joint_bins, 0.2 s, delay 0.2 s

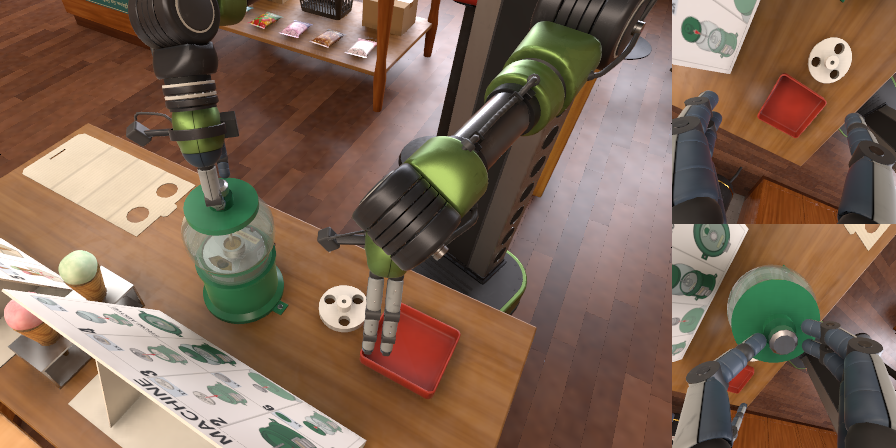R joints -16 36 57 21 -72 134, 672 -33 1044, -10 -15 -98, -51 -84 18, 37, tips 0 -28 146, 12 26 147, -12 26 147. L joints 5 29 55 26 -112 41, 594 221 965, 6 0 -100, -73 -68 -4, 126, tips 0 75 145, 12 -74 147, -12 -74 147. Torso joints 836. Base. Camera 873 438 1502, -45 -49 -75, -74 67 0

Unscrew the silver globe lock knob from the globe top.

128 128 127 125 129 134 74 128 128 128 128 128 128 128 128 128 128 128 128 128 128 128 255 128 128 128 128 128 128 128 128 128 128 128 128 128
